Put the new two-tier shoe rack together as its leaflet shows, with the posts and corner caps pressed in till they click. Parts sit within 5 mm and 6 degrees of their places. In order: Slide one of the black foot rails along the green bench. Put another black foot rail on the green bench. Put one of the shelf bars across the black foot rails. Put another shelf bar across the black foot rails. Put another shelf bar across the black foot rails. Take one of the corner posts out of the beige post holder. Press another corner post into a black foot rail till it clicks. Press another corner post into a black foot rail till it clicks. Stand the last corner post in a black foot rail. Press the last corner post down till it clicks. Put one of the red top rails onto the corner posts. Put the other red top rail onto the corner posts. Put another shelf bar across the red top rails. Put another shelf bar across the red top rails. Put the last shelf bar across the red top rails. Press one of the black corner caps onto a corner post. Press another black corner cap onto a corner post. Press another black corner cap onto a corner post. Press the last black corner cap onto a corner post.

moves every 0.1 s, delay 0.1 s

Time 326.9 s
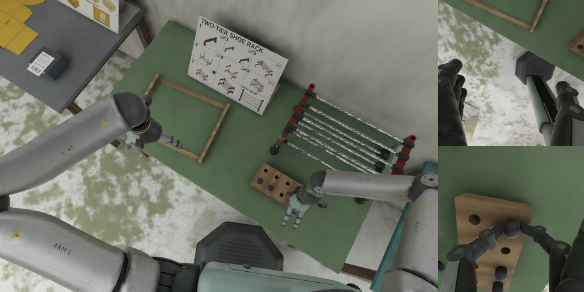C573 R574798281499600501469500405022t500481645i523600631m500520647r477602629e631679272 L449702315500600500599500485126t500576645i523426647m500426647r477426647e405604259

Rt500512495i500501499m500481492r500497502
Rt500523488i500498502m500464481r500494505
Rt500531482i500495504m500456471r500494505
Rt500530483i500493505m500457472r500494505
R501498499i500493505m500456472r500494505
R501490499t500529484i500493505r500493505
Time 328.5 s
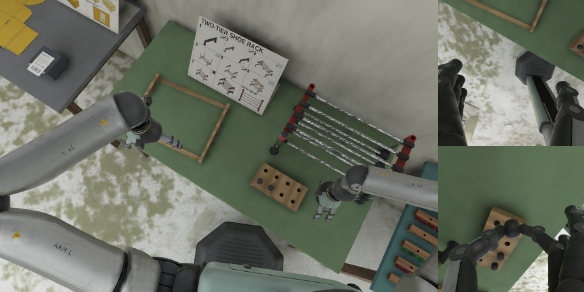C573 R595773281499600501497501400017t500484644i523580644m500518646r477578645e650661259 L449702315500600500599500485126t500576645i523426647m500426647r477426647e405604259

R532472501500488499500e519481474
R533472501500488500500e518483471
R533473501500487500500e517485469
R533474500500487500500e513486472
R533473500499488499500e512488473
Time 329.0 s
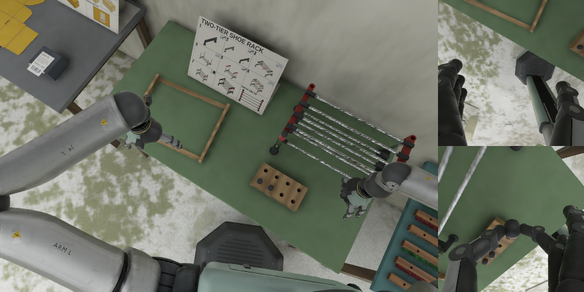C573 R614756282500600501524502403017t500484644i523578645m500518646r477577645e663650238 L449702315500600500599500485126t500576645i523426647m500426647r477426647e405604259

R533472501500488499500
R532473501500487500500
R532473501500487500500
R533475501500487499500
R534479501500487499500
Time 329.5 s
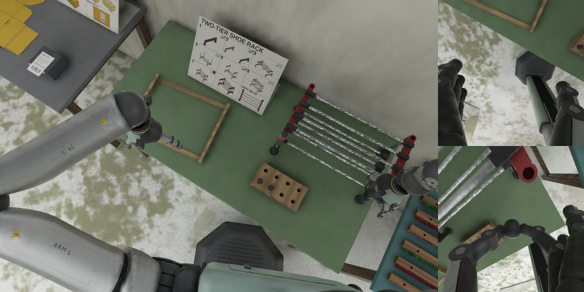C573 R633742283500600502546501411017t500484644i523578645m500518646r477577645e668647222 L449702315500600500599500485126t500576645i523426647m500426647r477426647e405603259

R534484501500486500500
R533493501500487500500
R528504500500489499500
R516514499500494499500
R505519499
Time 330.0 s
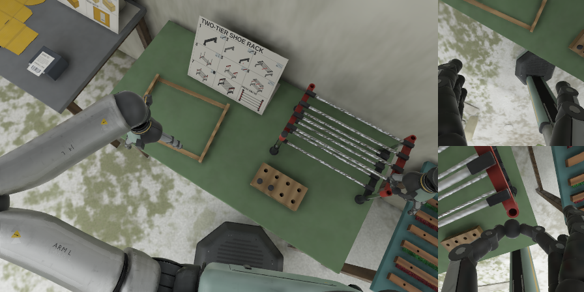C573 R648740283500600502563501423017t500484644i523578645m500518646r477577645e669648216 L449702315500600500599500485126t500576645i523426647m500426647r477426647e405603259

R499512499
R499504499500500499500
hold
hold
hold
hold
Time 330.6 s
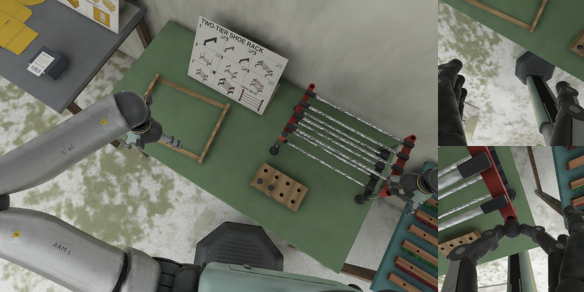C573 R648744283501600501564501423017t500484644i523578645m500518646r477577645e669649217 L449702315500600500599500485126t500576645i523426647m500426647r477426647e405603259

R498499499
hold
hold
R499499499
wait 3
R499501500499500499500
R499502500
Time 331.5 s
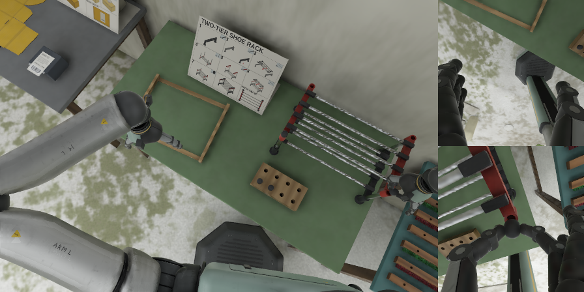C573 R648744283501600501564501423017t500484644i523578645m500518646r477577645e669649217 L449702315500600500599500485126t500576645i523426647m500426647r477426647e405603259

R499503500499500499500
R500503500499500499500
R500503500
R499504499500500499500
R499504498
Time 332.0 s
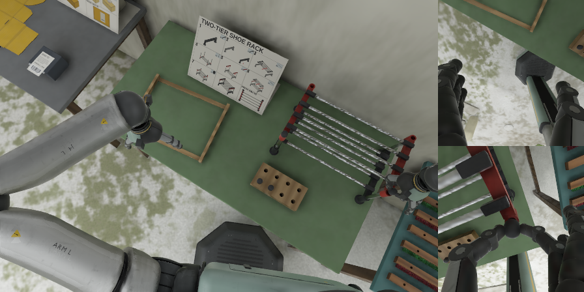C573 R648746284502600499564498423017t500484644i523578645m500518646r477577645e668649220 L449702315500600500599500485126t500576645i523426647m500426647r477426647e405603259

R500504498
R500505499
R499505499
R499504499
R500504499
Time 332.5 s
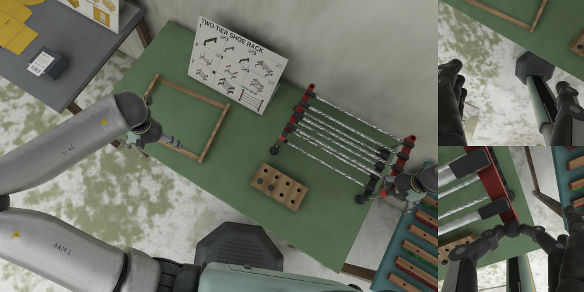C573 R648749284503600499564498423017t500484644i523578645m500518646r477577645e668650221 L449702315500600500599500485126t500576645i523426647m500426647r477426647e405603259

R500505499t500528485m500455470
R500506498e498499505
R500508498e498498506
R500510499
R501512498t500529484m500456472
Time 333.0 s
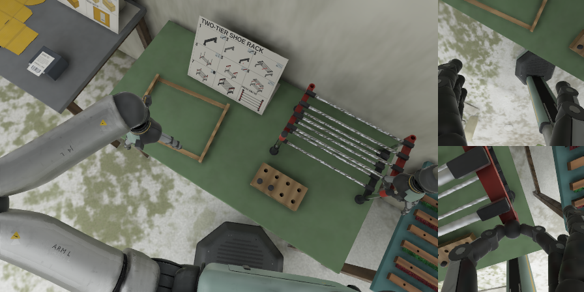C573 R647751284503600500564498423017t500484643i523578645m500518645r477577645e668649222 L449702315500600500599500485126t500576645i523426647m500426647r477426647e406604259

R501500499
hold
hold
hold
hold
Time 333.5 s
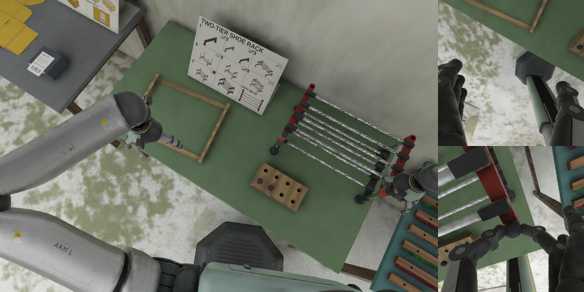C573 R648750284503600499564497423017t500484643i523578645m500519645r477577645e668649222 L449702315500600500599500485126t500576645i523426647m500426647r477426647e406604259

hold
R501501498t500521490m500466483
R501500498t500506498m500489497
Rt500499500m500500501
hold
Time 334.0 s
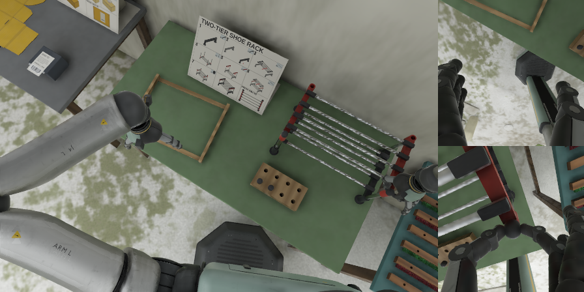C573 R648750284503600499564498423019t500483644i523578645m500520646r477577645e668649221 L449702315500600500599500485126t500576645i523426647m500426647r477426647e406604259

Rm500500499
R500498499t500500499m500500499
R500487499t500497500m500502499
R498475499t500491500i500509495m500507500r500509495
R493472499500502500500t500490501i500514492r500517491
R484476500500505500500t500495501i500517489m500502501r500517490
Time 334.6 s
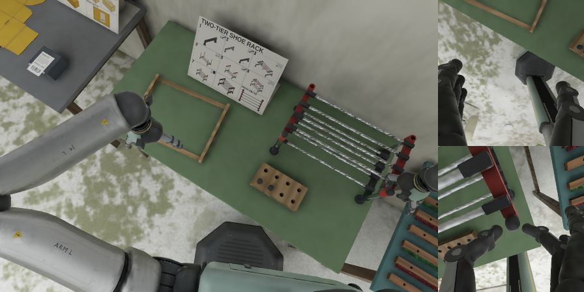C573 R647744284503600500563498423030t500477644i523582643m500525646r477582643e668648220 L449702315500600500599500485126t500576645i523426647m500426647r477426647e406604259

R469488503500509500500t500496501i500513491m500501501r500513491
R456500505500513500500i500510492r500509493
R451512504500514500500i500507495r500507495e489494536
R452520504500514501500e487496538
R454524503501513501500i500503498
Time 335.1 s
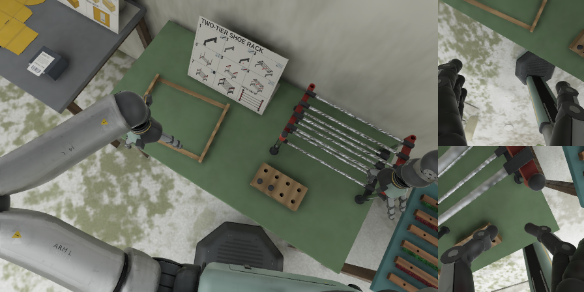C573 R627743286503600499546498411037t500472645i523601630m500527647r477602630e666645230 L449702315500600500599500485126t500576645i523426647m500426647r477426647e406604259

R456526502501513501500r500501499
R455527503501514501500
R456526504501513500500
R456526504501513500500
R456526503501513501500e472516537
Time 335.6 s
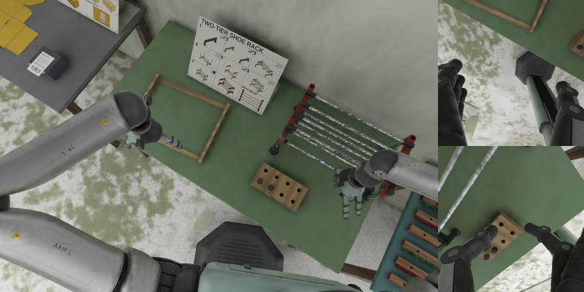C573 R603758289502600499523499403037t500472645i523603629m500527647r477601631e656650251 L449702315500600500599500485126t500576645i523426647m500426647r477426647e405604259

R456527503501513501500
R456527503501513501500
R456527503501513501500
R455527504501514500500
R455527504501513500500
